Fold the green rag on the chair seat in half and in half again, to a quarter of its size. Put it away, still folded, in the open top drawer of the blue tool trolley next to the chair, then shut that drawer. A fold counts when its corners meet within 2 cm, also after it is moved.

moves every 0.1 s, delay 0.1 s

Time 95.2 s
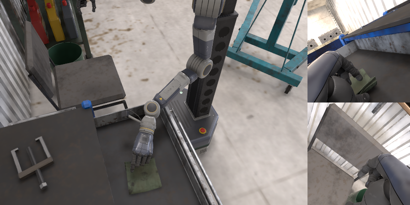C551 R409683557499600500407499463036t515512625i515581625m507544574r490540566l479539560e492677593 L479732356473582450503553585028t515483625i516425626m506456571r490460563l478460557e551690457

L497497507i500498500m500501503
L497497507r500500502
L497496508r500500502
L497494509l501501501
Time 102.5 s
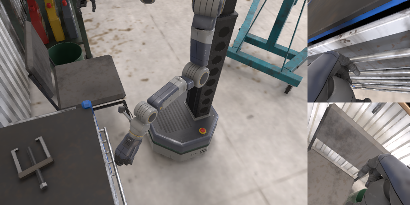C551 R410683557499600500407499463036t515512625i515581625m507544574r490540566l479539560e492677593 L471736367500600500564500577032t515486625i515423625m506457574r490460566l479461560e544688440

L493500498
L492500498i501494500
L491501498i501491500
L500501500500500500500i501488500
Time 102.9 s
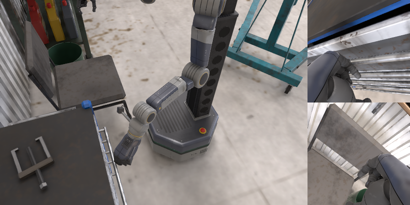C551 R410683557499600500407499463036t515512625i515581625m507544574r490540566l479539560e492677593 L470735366500600500563500577028t515486625i515430625m506457574r490460566l479461560e543687439

L500501501i501484501
L498500500i501486500
L498500499i501486500
Li501486500
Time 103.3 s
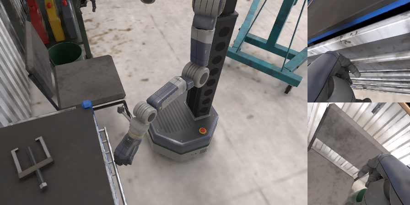C551 R410683558499600500407499463036t515512625i515581625m507544574r490540566l479539560e492677593 L470736366499600499563501578030t515486625i515425625m506457574r490460566l479461560e544688440

Li501486500
L501498501i501486499
L509494506
L519489512
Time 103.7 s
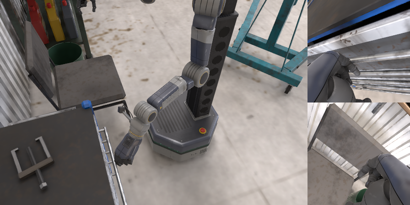C551 R409683557499600500407499463036t515512625i515581625m507544574r490540566l479539560e492677593 L471736367499600499563501578035t515486625i515416625m506457574r490460566l479461560e545688442

L531486518i501500500
L535485520501501500500i499508501
L531486518i499510501
L525490514
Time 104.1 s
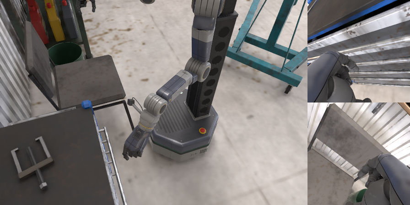C551 R410683557499600500407499463036t515512625i515581625m507544574r490540566l479539560e492677593 L483730375499600500564501577035t515486625i515415625m506457574r490460566l479461560e549690455

L518493510500500499500
L512496506
L506498503i500501500
hold
